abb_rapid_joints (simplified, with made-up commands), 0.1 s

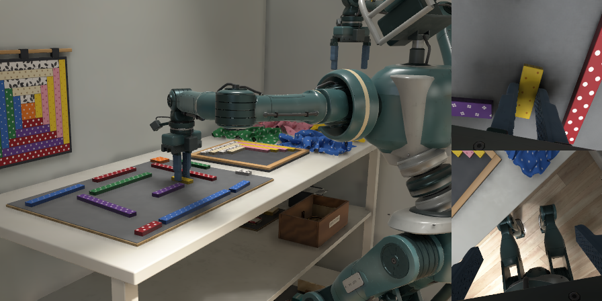R joints 140 21 -98 93 -43 98 -108, 349 -47 312, 0 0 -100, 0 -100 0, 110. L joints 73 101 -77 103 -88 87 26, 315 542 26, 0 0 -100, 40 -92 0, 21. Torso joints 262. Base. Camera -986 1066 419, 87 -44 -22, -45 -89 1
T_ROB_R: MoveAbsJ [140.0,21.1,-98.4,92.6,-43.2,98.4,-108.5], v10, fine, tool0;
T_ROB_R: g_MoveTo 110.0;
T_ROB_L: MoveAbsJ [73.4,100.5,-76.6,103.3,-87.9,86.7,26.4], v10, fine, tool0;
T_ROB_L: g_MoveTo 20.8;
Set_torso [261.6];
Set_base [0.0,0.0,0.0];

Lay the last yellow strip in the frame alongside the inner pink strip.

T_ROB_L: MoveAbsJ [73.9,100.6,-75.5,103.3,-87.6,88.1,26.4], v50, fine, tool0;
T_ROB_L: g_MoveTo 15.9;
Set_base [0.0,0.1,0.0];
